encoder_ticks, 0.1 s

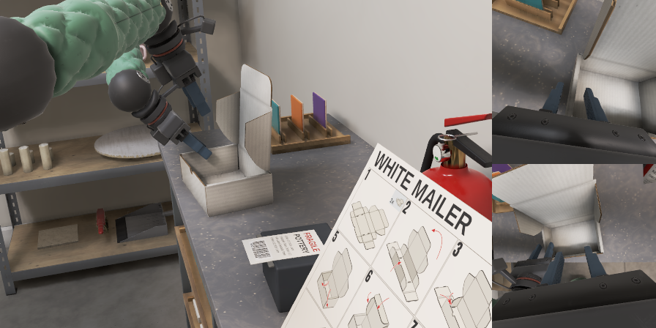R joints 114 44 -99 119 89 -72 66, 722 -85 1008, 37 18 -91, 20 -97 -11, 40. L joints 100 35 -104 124 -130 86 -79, 733 53 867, 66 9 -74, 13 -99 0, 40. Torso joints 497. Base. Camera 602 -1272 1331, 16 92 -36, 98 -19 -7
3342,2545,917,3398,3060,1228,2804,40,3190,2447,870,3460,572,3022,1155,40,497,0,0,2048

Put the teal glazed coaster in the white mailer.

3364,2494,902,3380,3082,1154,2840,40,3218,2458,897,3489,629,3056,1179,40,496,0,0,2048
